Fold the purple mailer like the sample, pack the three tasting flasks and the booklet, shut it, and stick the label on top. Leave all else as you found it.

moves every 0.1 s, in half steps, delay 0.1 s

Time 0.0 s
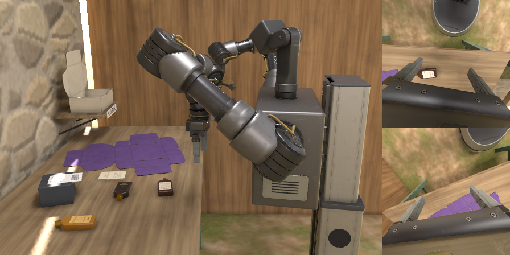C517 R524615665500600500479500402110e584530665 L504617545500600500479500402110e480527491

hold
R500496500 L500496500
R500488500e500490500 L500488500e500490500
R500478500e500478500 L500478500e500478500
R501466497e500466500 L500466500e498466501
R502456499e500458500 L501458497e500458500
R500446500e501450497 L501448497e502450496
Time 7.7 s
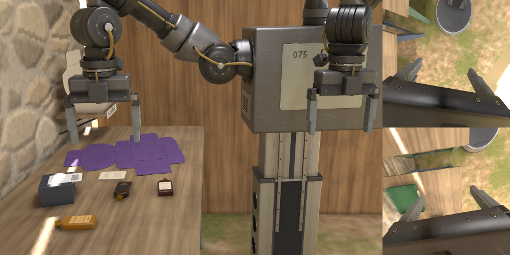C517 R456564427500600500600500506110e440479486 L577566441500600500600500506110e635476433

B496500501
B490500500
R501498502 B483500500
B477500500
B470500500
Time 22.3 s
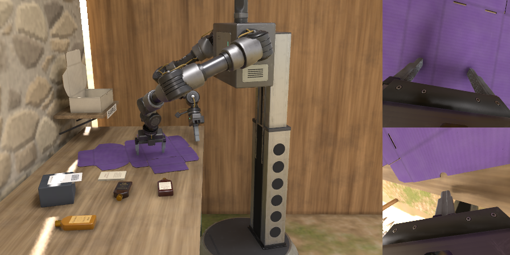C517 R504654697509591459481542589000e459586777 L448658669490590542598500522110e482565594

hold
L510498501
R501500502 L504484499
R507498517500492500500 L472480502498494501500
R514498532498486501500 L443488502500488500500
R513498527 L452504503500490500500
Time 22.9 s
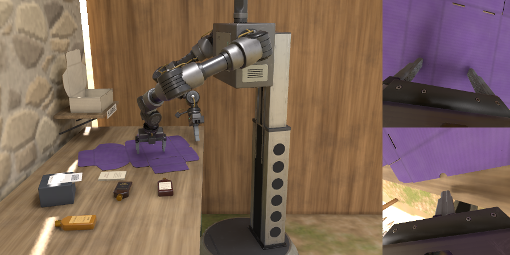C517 R504654699510591459478542588000e460585780 L445656669490591541597500524110e481564596

L479516502
L497522499
L501520497
L502514499
R498502501 L504514499
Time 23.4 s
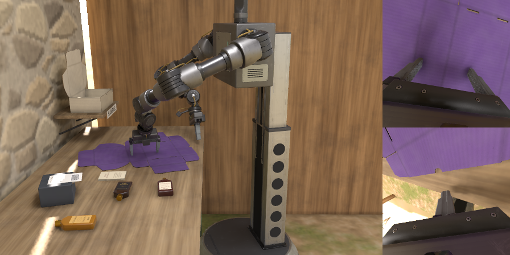C517 R506654701511590459476543587000e460586782 L440659670488590541596500527110e481565598

L524514500
L548514504
L568514505
L570514504
L550514503
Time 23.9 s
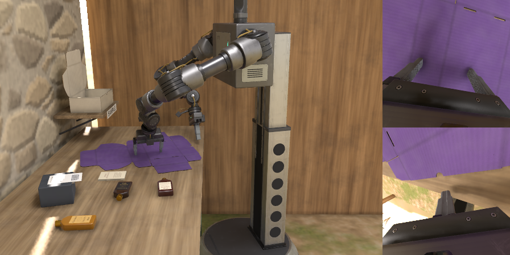C517 R505654701511590459476543587000e460586782 L448658671488590541596500527109e483566594

hold
hold
hold
hold
R490516507501496502500
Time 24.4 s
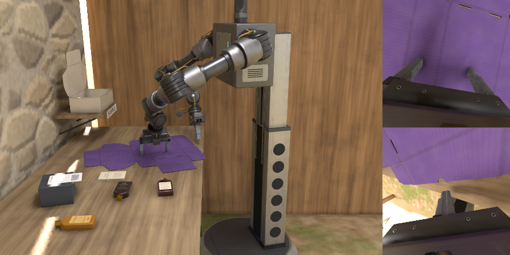C517 R506654701511590459476543587000e460586782 L452659671488590541596500528109e484567593

R481530511503494501500
R484530508
R492518503
R492508498
R484502494
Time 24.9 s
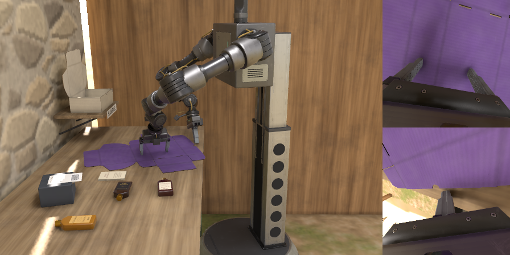C517 R503659703512591460473542587000e463587785 L452659671488590541596500528110e484567593

R482492495
R485482496
R491472497
R488470496498500501500
R486466493
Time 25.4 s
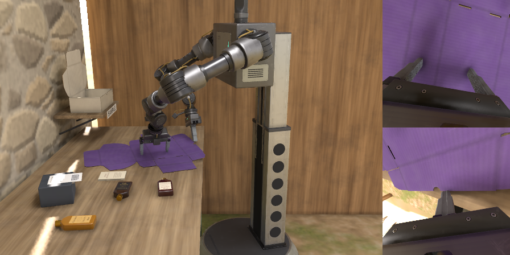C517 R501654702513591460473542587000e460583784 L452659671488590541596500528110e484567593

R481464493
R474460491
R468462488
R461466485
R454476482
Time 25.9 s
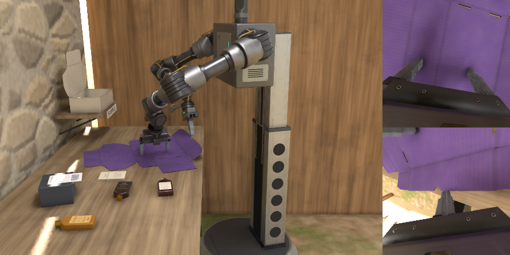C517 R496646701513591460473542587000e454575781 L452659671488590541596500528110e484567593

R443488480e484470498
R439498481
R443500483
R447502485
R452508486
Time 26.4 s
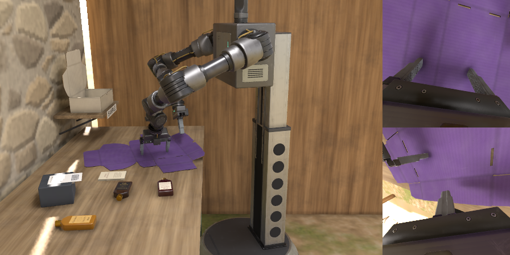C517 R482645696512591460473542587000e451570781 L452659671488590541596500528110e484567592

R456514488
R466518489
R474518493
R484514494
R489510498
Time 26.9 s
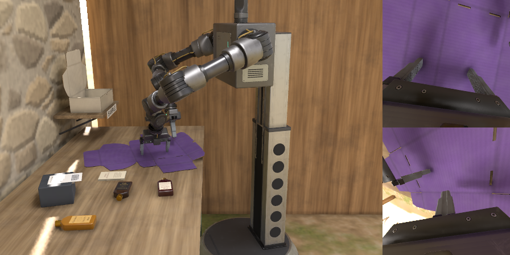C517 R474649694512591460473542587000e452571780 L452659671488590541596500528110e484567592

hold
R500500500
R516486506
R534476511
R552476516
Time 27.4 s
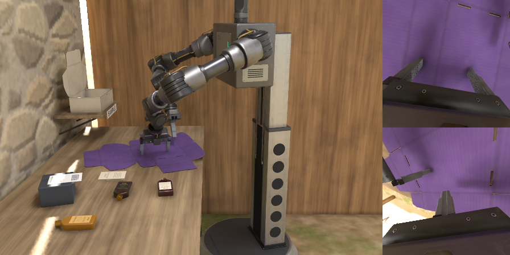C517 R479646695512591460473542587000e452570781 L452659671488590541596500528110e484567593

R561484519
R567494535
R562500553e517510539
R538508583496500498500e541506600
R509516607491500497500e574498653
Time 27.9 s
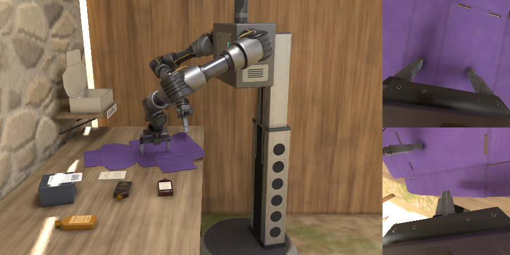C517 R492645706512590459473543586000e456572790 L452659671488590541596500528110e484567593

R482524620489500495500
R470528617491500497500
R469524590493500497500
R476518562494500499500
R486510529
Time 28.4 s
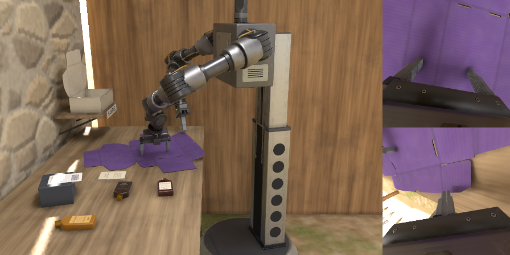C517 R486650731514587453474550583000e475567822 L452659671488590541596500528110e484567592

hold
hold
hold
R498500501
R505500497503500501500
R530504473508500502500
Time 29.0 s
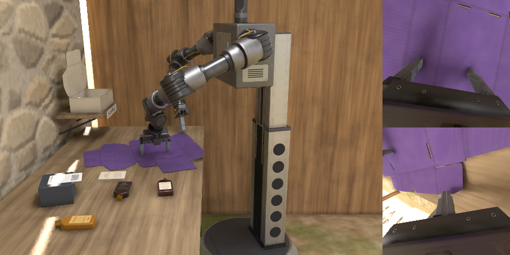C517 R486651732514587453474549583000e476567823 L452659671488590541596500528110e484567592

R558508447511498502500
R566512427511498502500e445556404
R558516418509500503500 Le497502507
R544520411
R534524410
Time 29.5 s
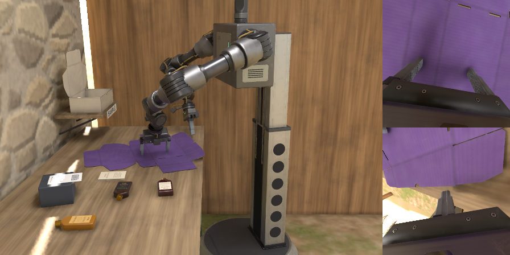C517 R500654715512591460473542587000e465580800 L452659671488590541596500528110e483566593

R522522425
R512514449
R495506472
R481500486
R477486494
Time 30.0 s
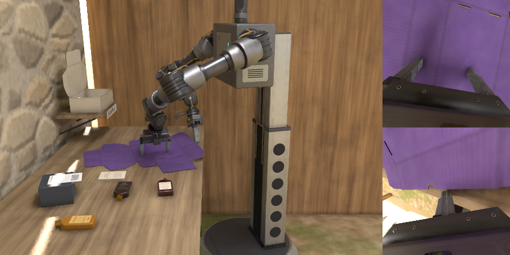C517 R502657703512591460473542587000e462586786 L452659671488590541596500528110e483566593

R478472496
R479464494
R473462492
R463464488500500500500
R454466485
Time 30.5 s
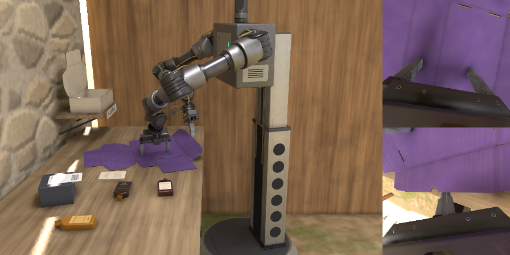C517 R497649701513591460473542587000e456578783 L452659671488590541596500528110e483566593

R442472481
R432480478e478458493
R431492479e484466494
R437500482e491480497
R447510485
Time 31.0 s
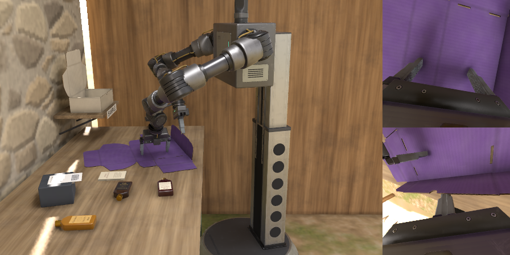C517 R483645697513591460473542587000e452570781 L452659671488590541596500528110e483566593

R453516488
R460520491
R468520492
R478516493
R485510496
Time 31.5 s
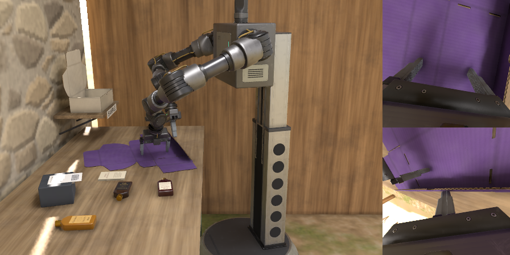C517 R475648694513591460473542587000e452571781 L452659671488590541596500528110e483566593

hold
R496502501
R512490507
R531478510
R549478515
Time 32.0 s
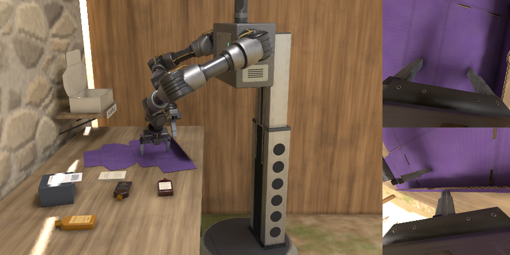C517 R478646695513591460473542587000e452570781 L452659671488590541596500528110e483566593

R559486520
R566494538
R563500554
R537508584496500498500
R509516607491500497500
